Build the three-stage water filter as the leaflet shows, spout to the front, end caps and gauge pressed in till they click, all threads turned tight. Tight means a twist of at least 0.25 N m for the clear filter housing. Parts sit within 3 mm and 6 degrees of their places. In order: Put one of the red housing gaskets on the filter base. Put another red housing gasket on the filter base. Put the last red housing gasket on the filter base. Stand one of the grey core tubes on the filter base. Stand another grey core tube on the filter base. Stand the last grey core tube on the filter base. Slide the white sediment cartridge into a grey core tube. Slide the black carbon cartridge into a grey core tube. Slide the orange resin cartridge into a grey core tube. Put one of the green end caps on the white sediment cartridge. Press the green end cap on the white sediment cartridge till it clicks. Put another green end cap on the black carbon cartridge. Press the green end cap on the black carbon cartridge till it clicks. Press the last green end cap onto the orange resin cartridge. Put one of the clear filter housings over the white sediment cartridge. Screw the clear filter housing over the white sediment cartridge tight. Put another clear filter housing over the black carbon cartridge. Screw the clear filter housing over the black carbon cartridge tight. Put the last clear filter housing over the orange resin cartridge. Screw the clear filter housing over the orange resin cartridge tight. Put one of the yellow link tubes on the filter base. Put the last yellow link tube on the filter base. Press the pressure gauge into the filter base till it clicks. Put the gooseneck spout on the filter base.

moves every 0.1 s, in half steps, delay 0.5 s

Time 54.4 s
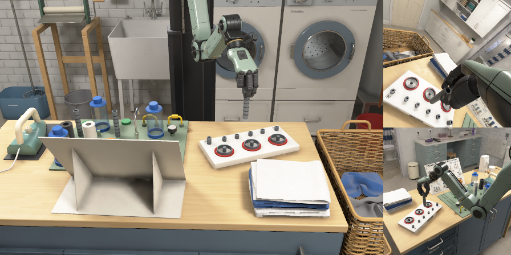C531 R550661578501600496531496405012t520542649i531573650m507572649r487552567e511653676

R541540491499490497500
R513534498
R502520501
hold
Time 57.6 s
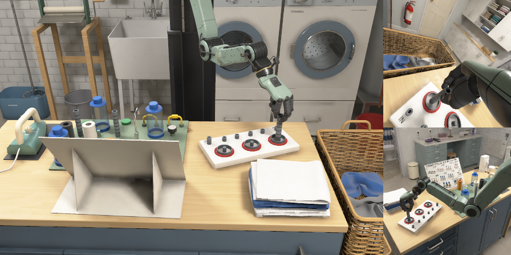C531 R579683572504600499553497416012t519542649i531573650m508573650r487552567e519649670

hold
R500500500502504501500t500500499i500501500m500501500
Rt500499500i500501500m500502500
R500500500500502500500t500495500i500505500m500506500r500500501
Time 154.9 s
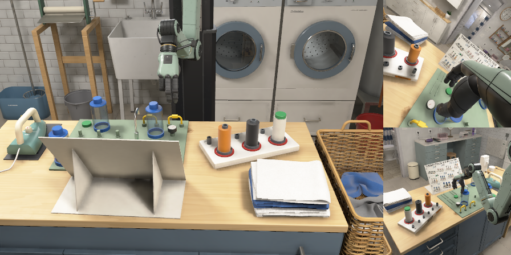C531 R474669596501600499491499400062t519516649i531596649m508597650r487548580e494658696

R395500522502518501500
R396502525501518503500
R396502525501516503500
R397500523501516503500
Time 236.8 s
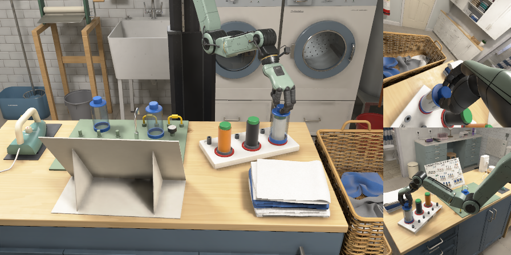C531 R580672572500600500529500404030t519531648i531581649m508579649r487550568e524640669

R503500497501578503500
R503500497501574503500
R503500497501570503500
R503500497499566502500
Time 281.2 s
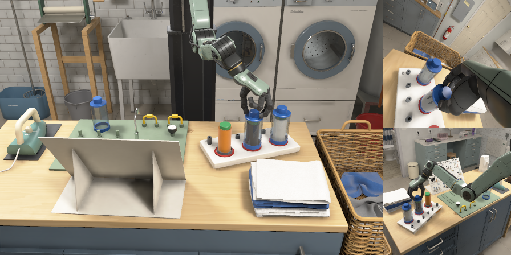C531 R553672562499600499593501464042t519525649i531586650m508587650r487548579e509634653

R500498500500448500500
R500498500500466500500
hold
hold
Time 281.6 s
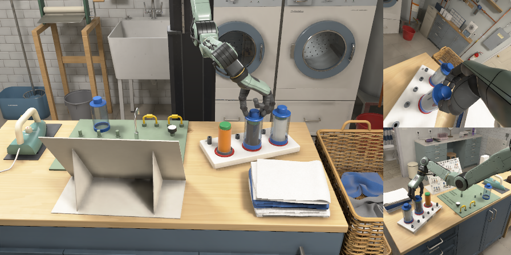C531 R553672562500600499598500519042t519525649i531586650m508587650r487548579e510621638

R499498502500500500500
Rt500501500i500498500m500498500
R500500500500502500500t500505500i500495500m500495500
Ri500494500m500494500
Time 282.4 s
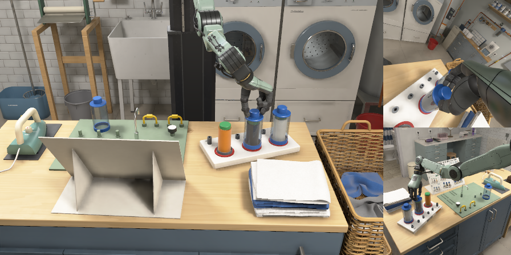C531 R553671562500600500587500549040t519526649i531585650m508585650r487548579e513608627

R499500497500522500500t501514497i499494498m500494497r500500496
R500500500500542500500i499493498
R500498500500556500500t501513497i499492498m500493498r500500497
R500500500500564500500r500500497
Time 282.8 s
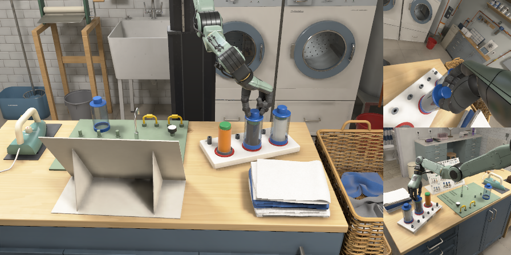C531 R553672562500600500589500546031t519529649i531580651m508580651r487548579e513609628

R500500500498570499500r500500497
R500500500498572499500r500501497
R500500500500574500500r500501497
R500500500500576500500
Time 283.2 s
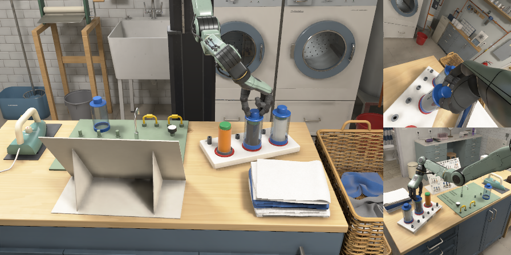C531 R553672562500600500597500525030t519531648i531580650m508580650r487548576e511615632

R500500500498574499500t502513497r500501497
R500500500498572499500
R500500500500570500500
R500500500500568500500r500502499
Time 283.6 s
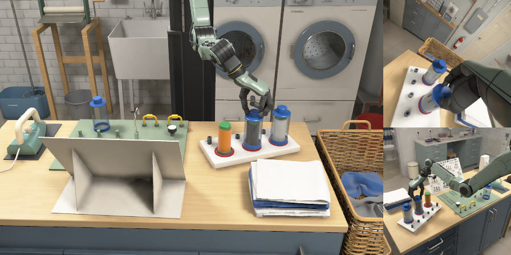C531 R553672562500600500596500472030t519531648i531580650m508580650r487549571e509629647

R500500500500568500500
R500500500500568500500
R500500500499570502500
R500500500499568502500
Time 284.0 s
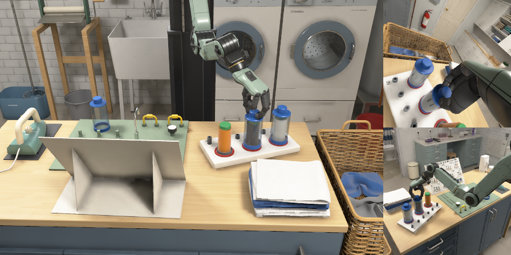C531 R553672562500600500561500421030t520531648i531580650m508580650r487550568e511639663

R501500498499568502500
R501500498500570500500
R500500500500572500500
R500500500501574503500
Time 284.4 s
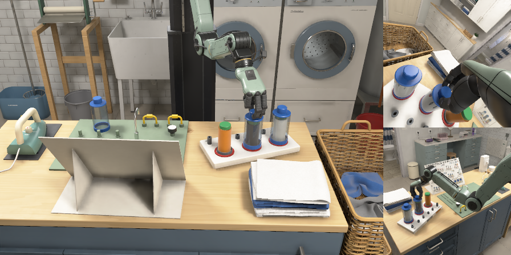C531 R553672562501600501520500402030t520531648i531580650m508580650r487552567e513641667

R501500498501576503500
R501500498500578500500
R500500500500580500500
R501500498502578501500
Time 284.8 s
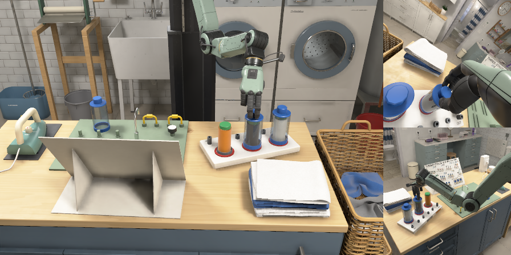C531 R553672562501600500467500406030t519531648i531579650m508579650r487552567e520640666

R501500498504572501500
R498500499502566501500
R498498499502544501500t504514497
R498498499503518499500
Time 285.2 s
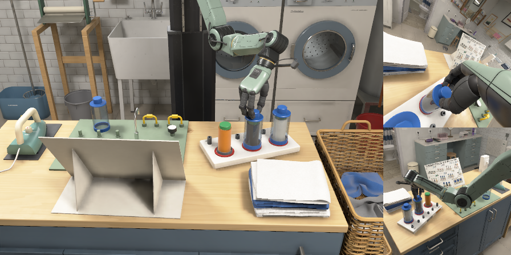C531 R553672562501600499420500440030t519531648i531579650m508580650r487552567e530632658

hold
hold
R500500500502498501500t502509498i499496499m500496498
R501500498502496501500t500502500i500499500m500499500
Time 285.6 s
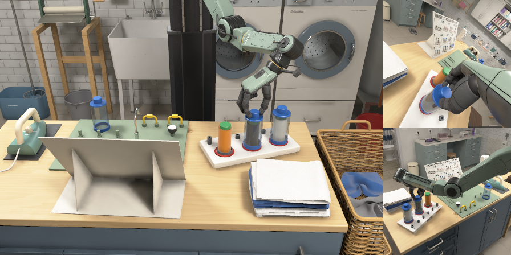C531 R553672562500600499401499487030t518531648i531579650m508580650r487552567e538619646

Rt499500500i500501500m500501500
R498500499501496498500t500499500
R500500500501494498500i500501500m500501500
R500502500500490500500t500499500i500501500m500501500
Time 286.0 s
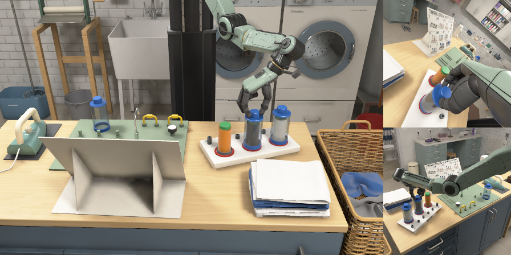C531 R553672562500600499400500491030t519530648i531579650m508580650r487552567e539616643

R500502500500470500500t500496500i500504500m500505500
R499500502500446500500t501495500i500505500m500507500r500498505
R499500504500432500500t501497500m500504500r500499506
R499500502500424500500t501500500r500499506
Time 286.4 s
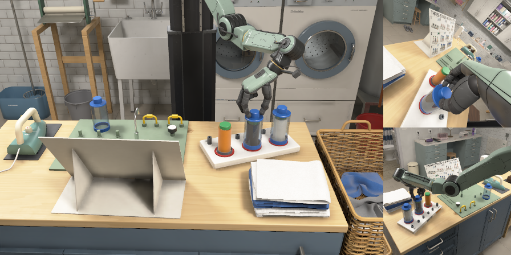C531 R553672562500600500401500488033t518528649i531580650m508581650r487552567e539616644

R498500499500420500500r500499506
R500502500498422499500t500501500i499501500r500498505
R500502500498422499500r500498504
R497500501500424500500
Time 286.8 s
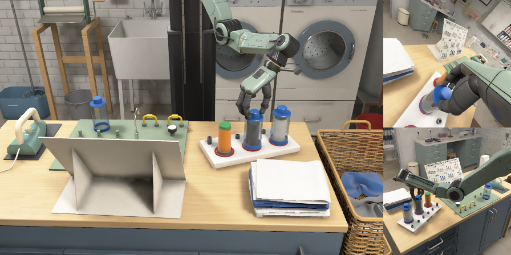C531 R553672562500600500408500460042t519524649i531585650m508587650r487551570e536623649

R499500502501428498500
R500502500499430497500r500500501
R498502499499432497500
R498500499501432498500
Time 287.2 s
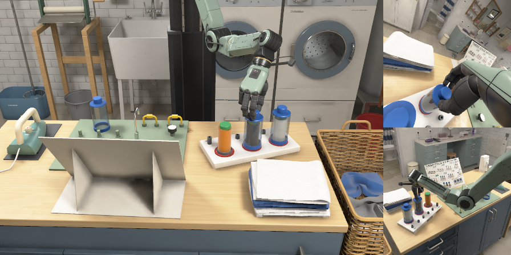C531 R553672562500600500447500415043t519525649i531586650m508587650r487549578e526635661

R501500498501432498500
R501500498501434498500
R498500499501434498500
R498500499501432498500
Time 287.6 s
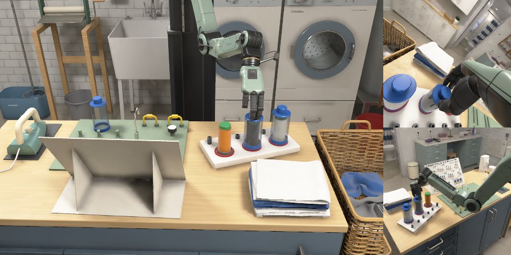C531 R553672562499600500500500400043t519525649i530587650m508587650r487548579e518641667

R500500500501432498500
R501500498503430499500
R501502498503426499500
R499500497503424499500
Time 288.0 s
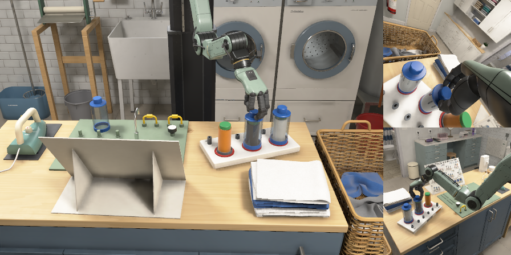C531 R553672562499600500549500413043t519525649i530587650m508587650r487548580e512641666

R498498499503424499500
R500498500503424499500
R500498500503428499500
R500498500503436499500
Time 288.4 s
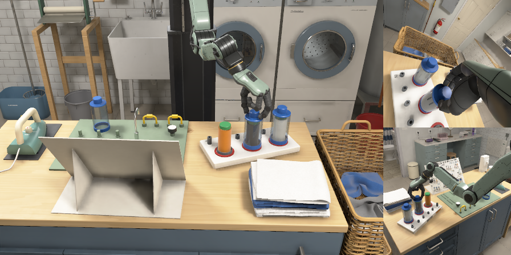C531 R553672562499600499587501450043t519525649i530587650m508587650r487548580e509636657

R499498502502442501500
R499498502502460501500
hold
hold
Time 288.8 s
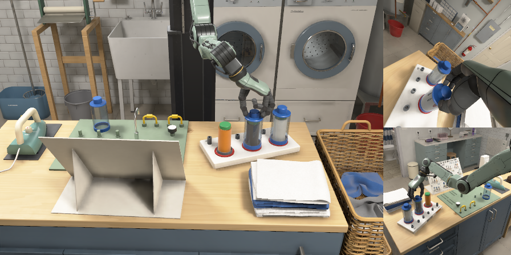C531 R553672562500600499600500505043t519525649i530587650m508587650r487548580e509625642

hold
hold
R500500500500502500500t500503500i500497500m500497500
Rt500505500i500495500m500494500
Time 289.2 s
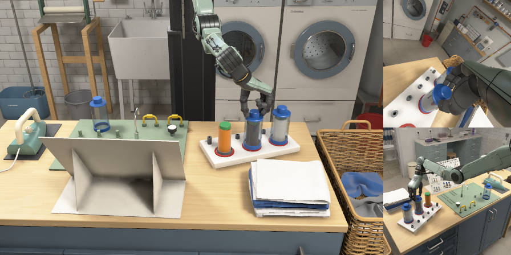C531 R553672562500600500591500540043t519525649i530587650m508587650r487548580e512612630

R500500500500504500500t500505500
Rt500504500i500495500m500494500
R500500500500504500500t500501500i500495500m500498500
R500500500500508500500t500502500i500499500m500498499
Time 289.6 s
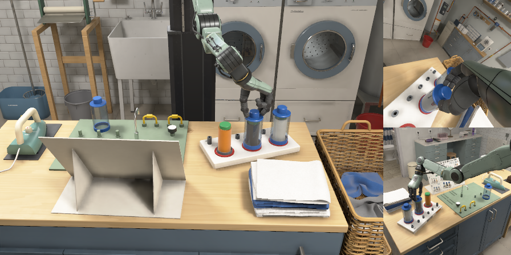C531 R553672562500600500592500540042t519525649i530587650m508587650r487548580e512612630

R500500500500528500500t501508498i500498499m500496498r500501498
R498500499500548500500t502513497i499496498m500494497r500500496
R500500500500560500500t502513497i499495498
R500500500500570500500t502513497i499494499m500493498r500500496
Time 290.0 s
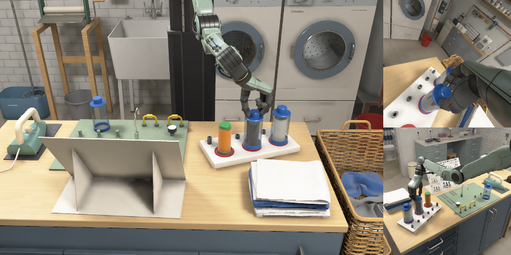C531 R553672562500600500593500538033t519530649i530581650m508581651r487548580e512612630

R499500502500576500500r500500497
R502500501498576499500r500500497
R502500501498574499500i499493498r500501497
R500500500500574500500
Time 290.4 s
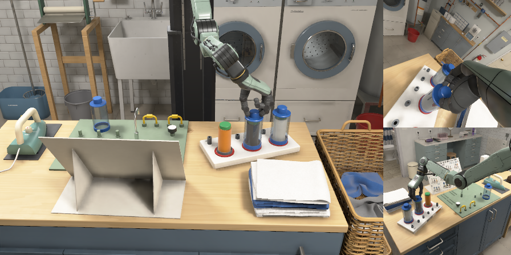C531 R553672562500600500599500513031t519531648i531581650m508581650r487548577e510619636

R500500500500572500500r500501497
R502500501497570501500
R502500501497568501500i499494499r500501497
R502500501500566500500
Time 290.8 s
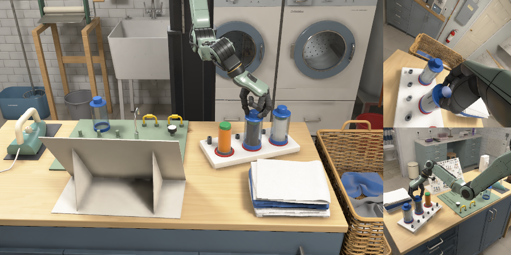C531 R553672562500600500587500451030t519531648i531581650m508580650r487549572e509635654

R500500500500566500500
R501500498499566502500r499501499
R503500499499568502500
R503500499499570502500
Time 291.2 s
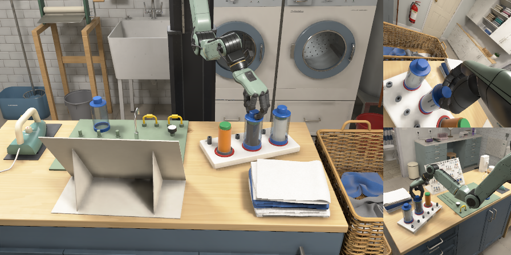C531 R553672562500600500555500416030t519531648i531581650m508580650r487550569e511640663

R501500498502570501500
R501500498502572501500
R501500498501574503500
R501500498501576503500
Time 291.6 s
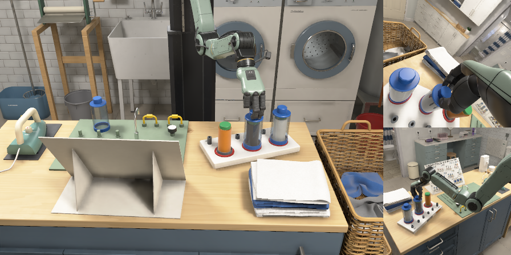C531 R553672562501600500507500400030t519531648i531580650m508580650r486551567e515641668

R501500498502578501500
R501500498502580501500
R501500498502578501500
R501500498504572501500
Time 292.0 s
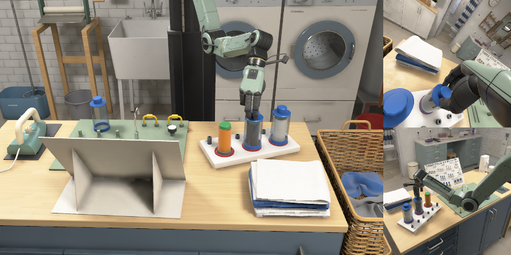C531 R553672562501600500454500411030t519530648i531580650m508579650r486551567e522639665

R501500498504566501500
R499500497502544501500t504514497m500495498
R498498499502518501500
hold
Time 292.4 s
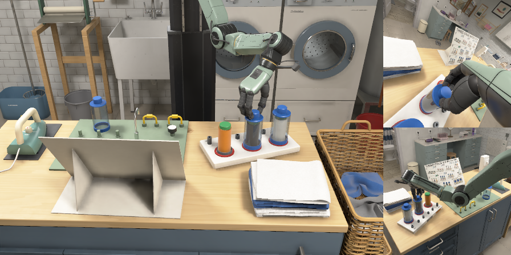C531 R553673562501600499412500452030t518530648i531580650m508580650r486551567e532630655

hold
R499500497502498501500t503512498i499496499m500496499
R499500497502496501500t501505499i500498499m500498499
R499500497503496499500t500499500i500501500m500501500
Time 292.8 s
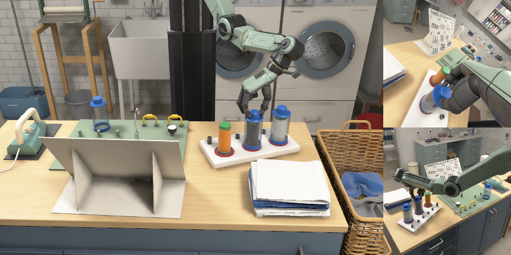C531 R553673562500600499400500490030t518530648i531580650m508580650r486551567e539617644

R499500497503496499500
R501500498502496501500i500501500m500501500
R500500500500492500500t501500500i500501500m500501500
R499500502500470500500t501499500i500503500m500503500
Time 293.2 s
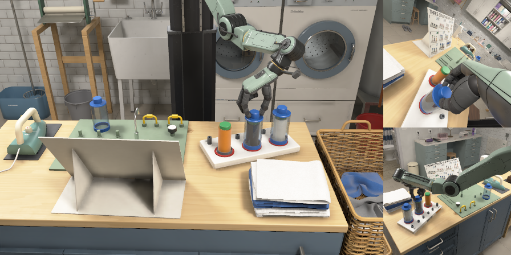C531 R553672562500600499400500490031t519530649i530580650m508580650r486551567e539616644

R499502502500444500500t501496500i500504500m500504500
R499500502500430500500
R499500502500424500500t500498500i500503500m500503500r500498504
R499500502500422500500t500501500r501497507
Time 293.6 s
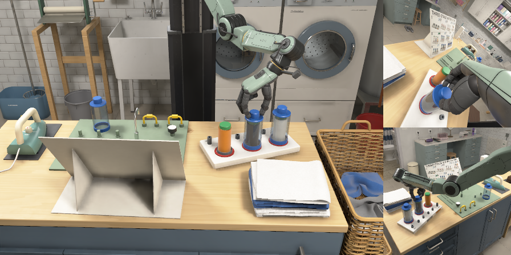C531 R553672562500600500401500487034t518528649i531581650m508581650r486551567e539617644

R500502500500422500500r501498509
R500502500498424499500r500499507
R497502501498426499500r500500505
R497500501500428500500
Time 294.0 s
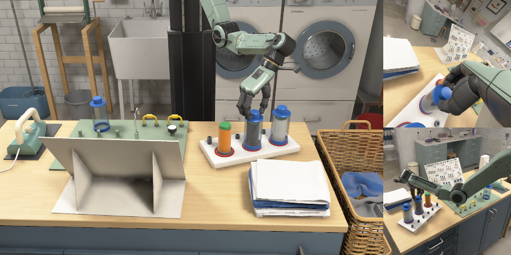C531 R553672562500600500415500447042t519525649i531585650m508585650r486551567e534627653

R500500500501428498500
R501500498501430498500r500500501
R499502497501432498500
R498502499501432498500
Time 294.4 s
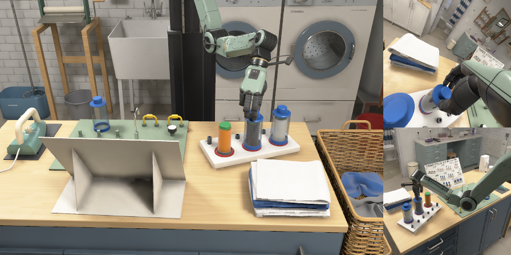C531 R553672562499600500459500409042t519526649i531587650m508587650r486548577e524637664

R500500500501432498500
R500500500501432498500
R500500500501432496500
R498500499501430496500
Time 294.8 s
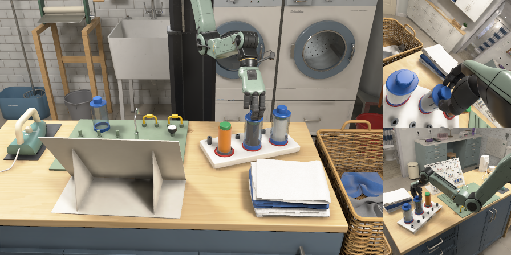C531 R553672562499600500512500401042t519526649i531587650m508587650r487548579e516641668

R499500497503428499500
R501500498503428499500
R501500498503424499500
R500500500503422499500
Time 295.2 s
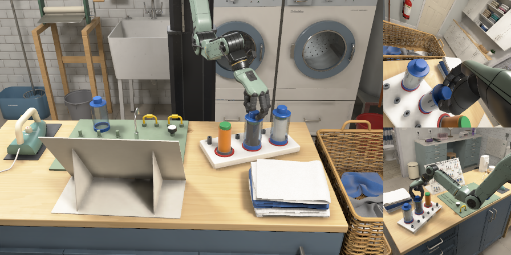C531 R553673562499600499560500420042t519526649i531587650m508587650r487548580e511640664

R500498500503424499500
R500498500502428501500
R500498500502444501500
R499498502503472499500
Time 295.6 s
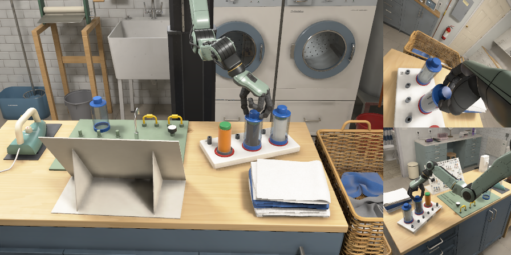C531 R553673562499600499593500463042t519526649i531587650m508587650r487548580e509634654

hold
hold
hold
R500500500500502500500t500503500i500497500m500497500
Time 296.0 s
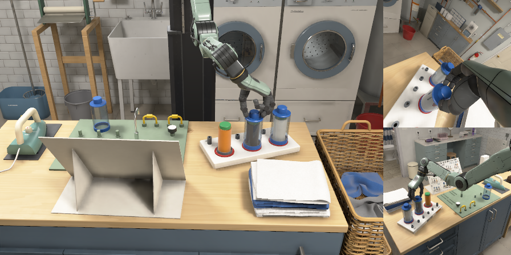C531 R553673562500600499598501518042t519526649i531587650m508587650r487548580e510621638

R501500498500504500500t500505500i500495500m500495500
R500500500500504500500t500505500m500495500
R500500500500504500500t500504500i500495500m500495500
R500500500500504500500t500499500i500495500m500495500
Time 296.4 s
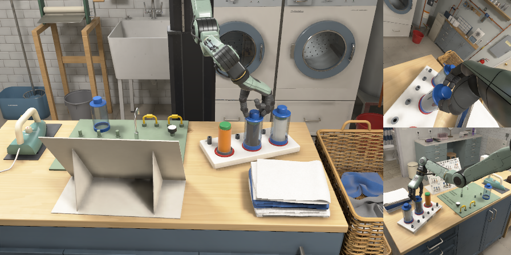C531 R553672562500600500597500525042t519526649i531587650m508587650r487548580e511617634

R500498500500508500500t501501500i500499500m500499500
R500500500500532500500t501510498i499497499m500497498r500500498
R498500499500558500500t502519496i499494498m500493497r500500496
R499500502500572500500t503523493i499491497m499491496
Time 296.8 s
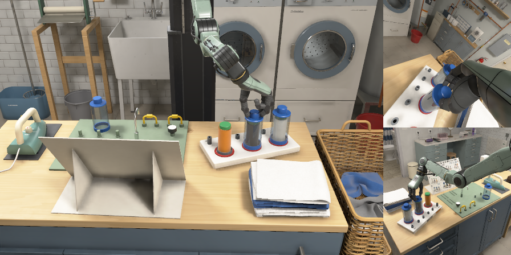C531 R553673562500600500597500523033t519530649i531582650m508582650r487548580e511618635

R499500502500576500500t503521494i499490497r500500496
R501500503500576500500t503522494i498489497m500490497r500500497
R502498501498576499500t503521494i498488497m500490497r500500497
R502498501498572499500r500501497
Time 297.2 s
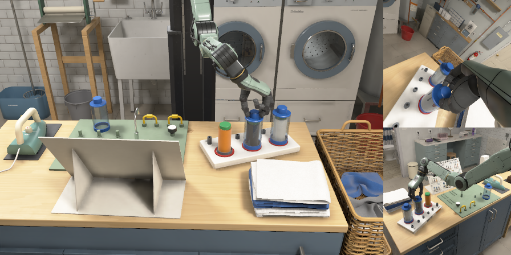C531 R553673562500600500600500505031t519530649i531581650m508580649r487548578e510621638

R502498501499570502500
R502498501499570502500t504521494r500501497
R503498499497568501500
R503498499499568502500r500501497
